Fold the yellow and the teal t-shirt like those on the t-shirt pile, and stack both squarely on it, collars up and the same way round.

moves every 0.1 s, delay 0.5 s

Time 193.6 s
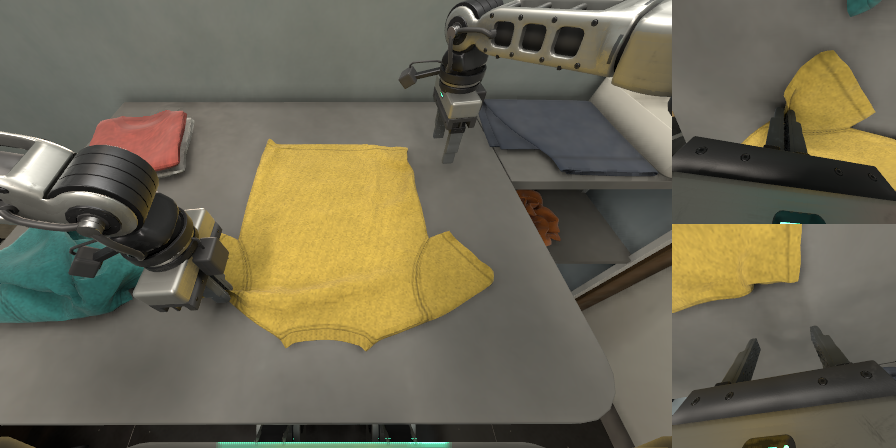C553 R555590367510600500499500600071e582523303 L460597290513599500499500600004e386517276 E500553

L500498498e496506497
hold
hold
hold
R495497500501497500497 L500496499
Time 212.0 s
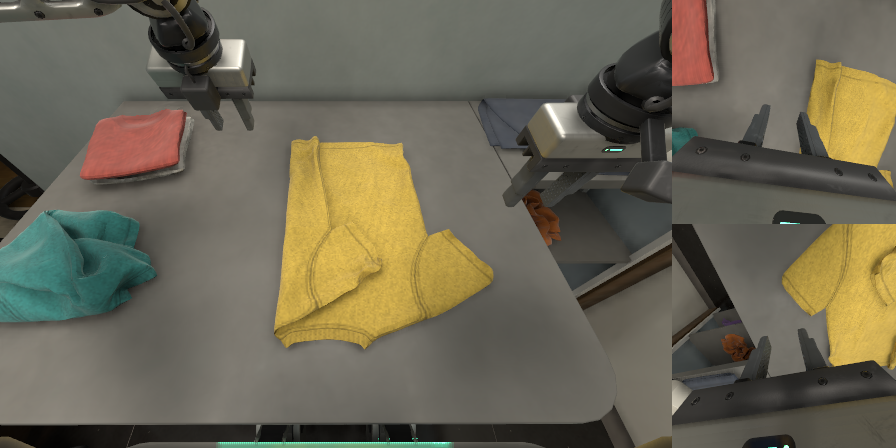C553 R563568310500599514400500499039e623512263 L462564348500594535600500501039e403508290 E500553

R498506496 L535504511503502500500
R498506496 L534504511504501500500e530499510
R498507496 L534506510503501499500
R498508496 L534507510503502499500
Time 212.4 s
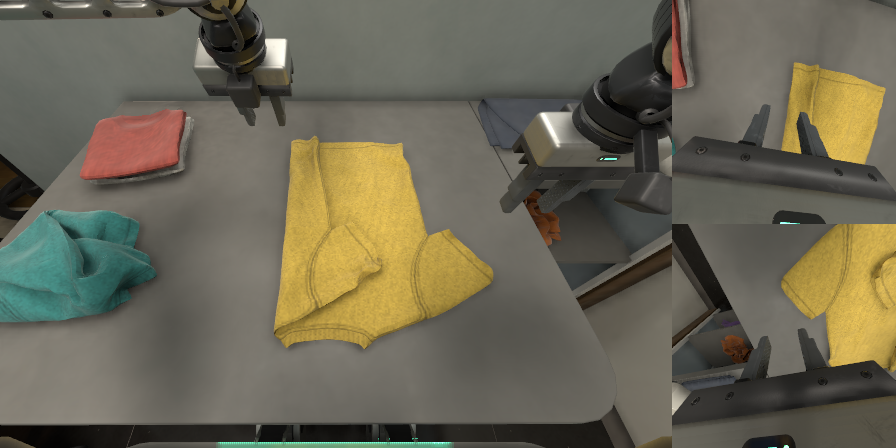C553 R562570309500599514400501499039e623512263 L476565353501592539600500498039e415508297 E500553

R497509497 L534508510503502500500
R497509496 L534508511504502500500
R498510496 L534510510504502500500
R498510496 L533511510504503500500
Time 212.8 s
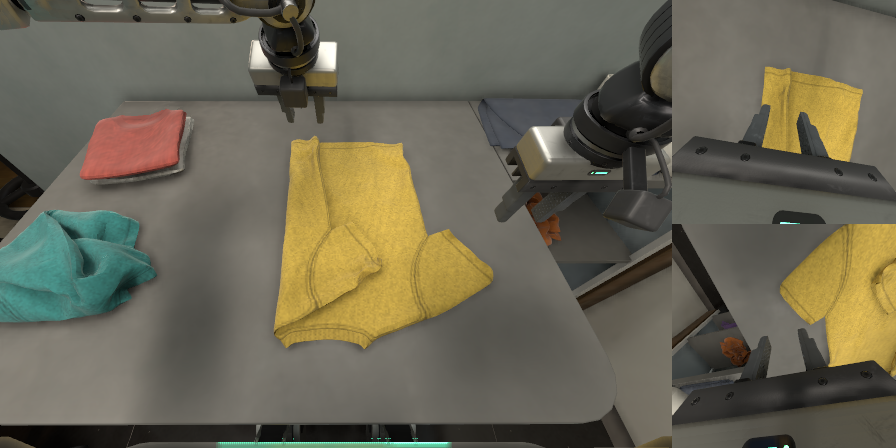C553 R561572307500599514400501499039e623513263 L491567358502591542600500496039e428508302 E500553

R498511496 L533512510504503499500
R498513496 L532513510505502499500
R497515496499500501500 L532515510505503500500
R497515495 L531516509504503500500
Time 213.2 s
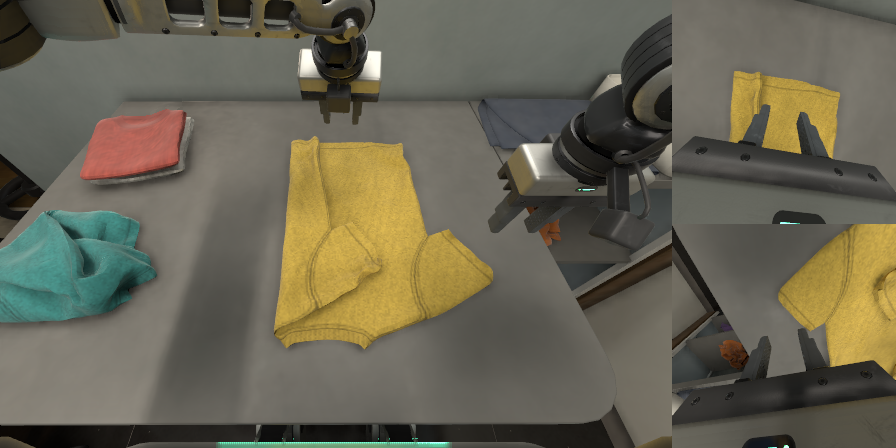C553 R560576305500599514400501499039e623514264 L506571362503589546600500493039e443512305 E500553

R498516495 L528520508503502500500
R498517496e498502504 L525523507
R498518497 L519525506
R499517498 L513525504
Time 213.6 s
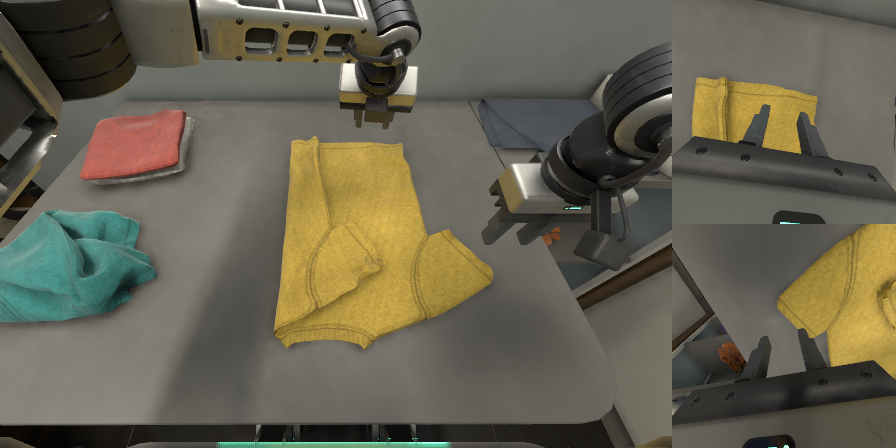C553 R559582303500599514400500499039e623516265 L521577367505585552599500489039e457518305 E500553

R500516498 L506521503
R500514499 L502516502
R500508500 L500509501
hold
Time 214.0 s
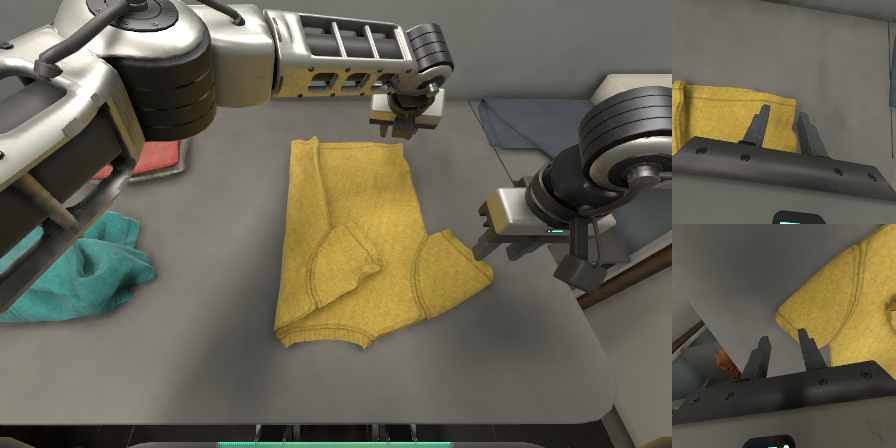C553 R558588302500599513400500499039e623517266 L531585370506584554599501487039e468525303 E500553

hold
hold
R500501500 L500501500
hold
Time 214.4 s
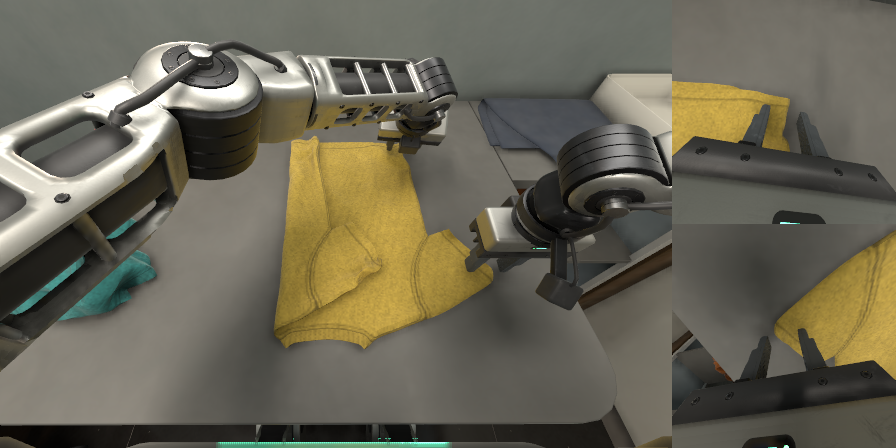C553 R558596301500599513400500499039e622520268 L535594371506584554599501487039e474532301 E500553

R500501500 L500501501
R500502500500499500495 L500501501500500500497
R499502500 L499501500
R498503500500500500496 L499501500500500500495
R498503500 L498501501
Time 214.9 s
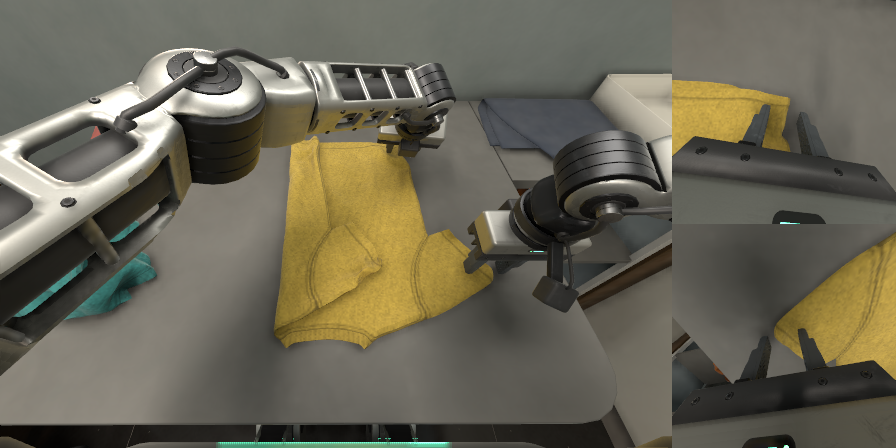C553 R558596301499599513400500499039e622520268 L535595372506584554599501487039e474533301 E500553

R499502500500500499497 L498501501500500500496
R498502500 L498501501
R498503500500500500496 L498501501500500500496
L498501501
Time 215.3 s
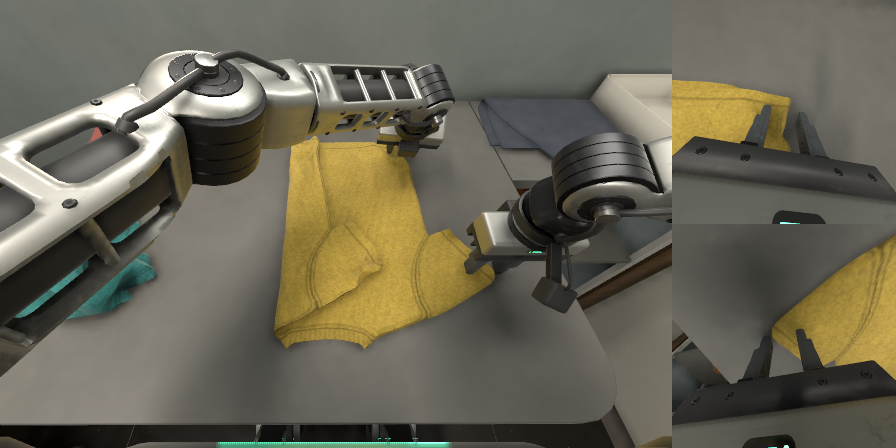C553 R557597301499599514400499499030e622520269 L535595372507584554599501487032e474533301 E500553

R499502500500501500497 L498501501500500500496
R498502500 L498501501
R498503500499500499496 L498501501500500500496
L498502501
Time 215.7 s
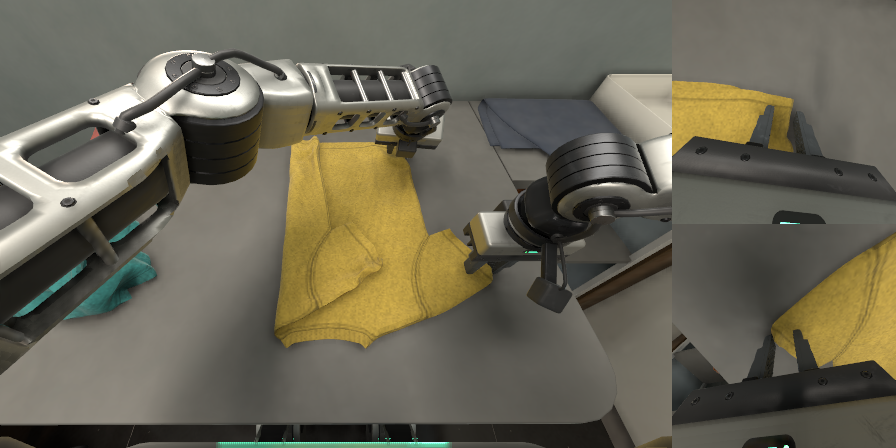C553 R557596301499599514400500498022e621520270 L534595372507584555599501487024e474533301 E500553

R499503499500500500496 L498502501500500500496
R498503499 L498501500
R498503499500500500497 L498501500499500500497
R498503500 L498502501
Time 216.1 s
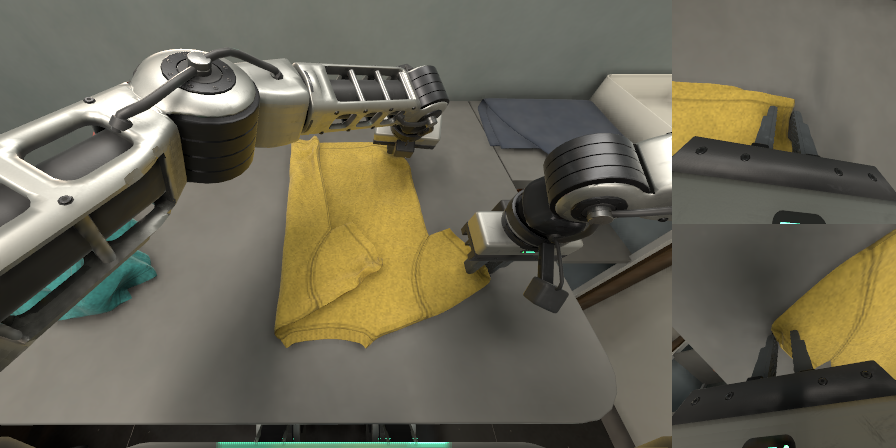C553 R556596301500599514400500499015e621520271 L533595372507583555599501487016e473533301 E500553

R499503500499500500497 L498502501500500500497
R499503500
R498503500 L498502501
L498502501
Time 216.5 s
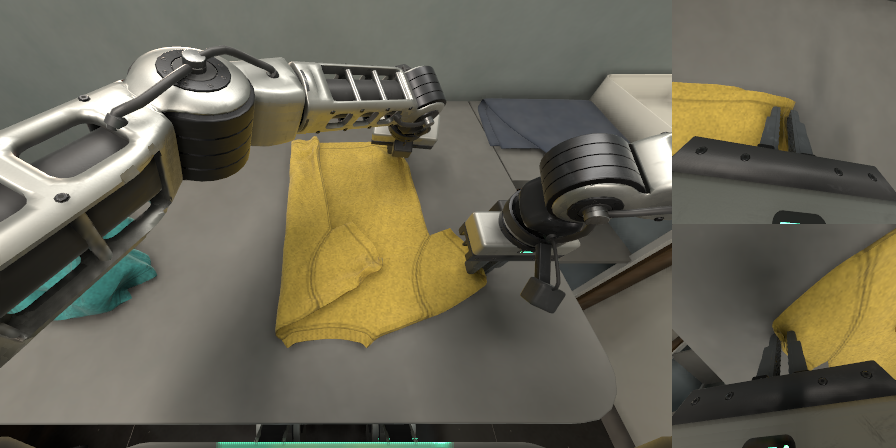C553 R555596301499599514400500499006e620520271 L532595372507584554599501487009e472533302 E500553

R498503500 L497502501
hold
hold
hold
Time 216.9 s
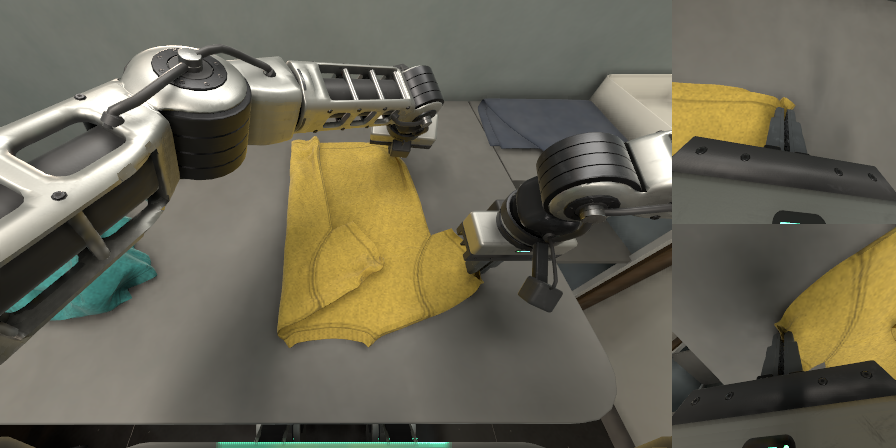C553 R554596301499599513400500499004e620520272 L532595373507583555599500487003e471532302 E500553

R499497499501500500500 L500500500499499500500
R499492499 L500497500499499499500
R498485500501500499500 L499494500499499498500
R496480501501500499500 L498490500499499497500
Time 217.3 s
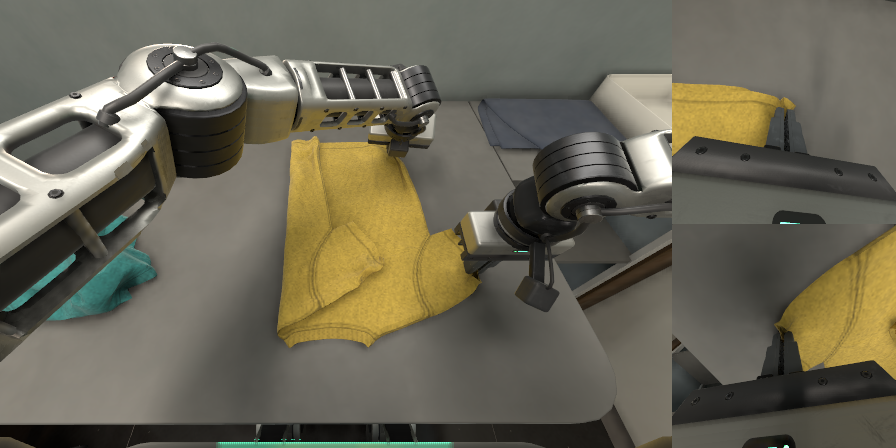C553 R554596301500599513400500499004e619519273 L531595373507583555599500487003e470532302 E500553

R493477500502500499500 L497489500499499497500
R491476500502500499500 L497490500499499496500
R488476500502500499500 L496490500499499496500
R485478500502500499500 L494490501499499497500
R482481500502500499500e486481514 L493492500499499497500
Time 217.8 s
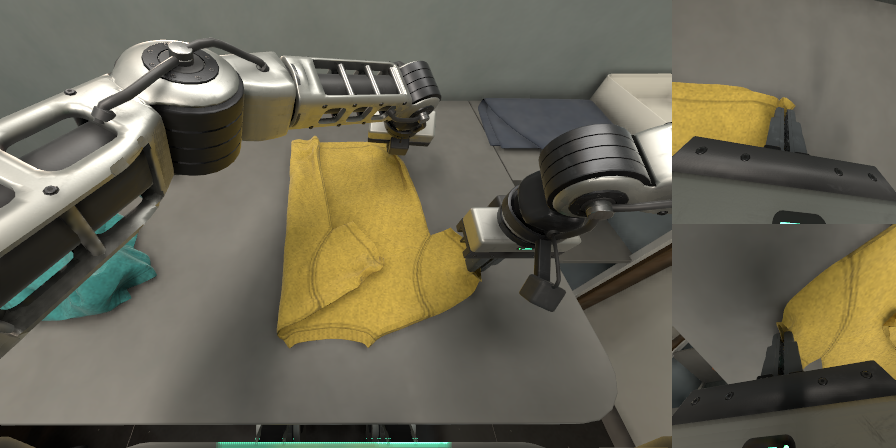C553 R553592301500599515400500499004e619517272 L531594373508584554599498488003e468531303 E500553

R480483500502500499500 L493494500499499496500
R478485500 L492495500499499496500
R477488500502500500500 L491495500499499497500
R476490501502500500500 L491496500500499497500
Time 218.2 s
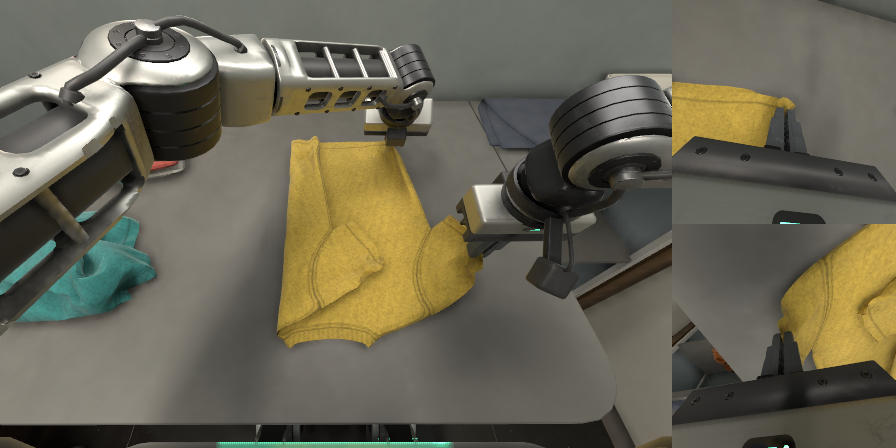C553 R549582301501598518400502499004e617513274 L529590373511584553599493490003e465528304 E500553

R475491500502500499500 L491497500500499497500
R474493500 L490497500499499497500
R474494500502500500500 L490497500499499497500
R474498500502499500500 L490499500499499497500
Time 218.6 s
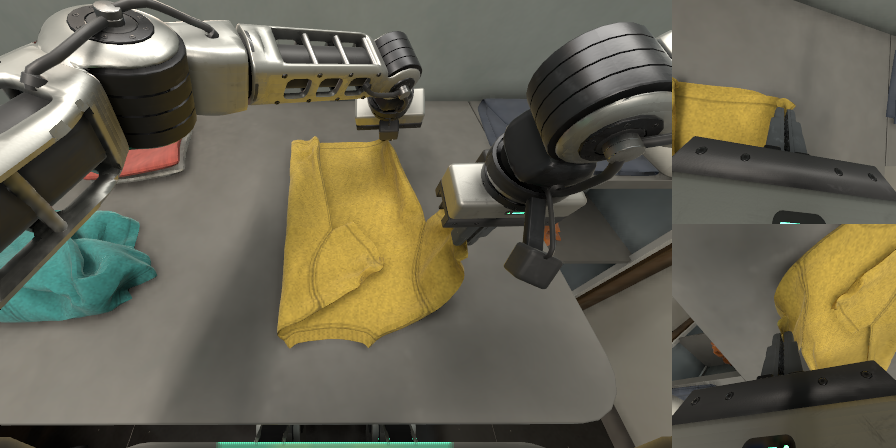C553 R540574301503598521400503499004e607505283 L526586373515584552599487492003e457526306 E500553

R474500500502499499500e469492514 L490501500499499497500
R473502500e468493513 L490502500499499497500
R473504500502500500500 L490501500500499497500
R474506500502500500500 L490502500500499496500
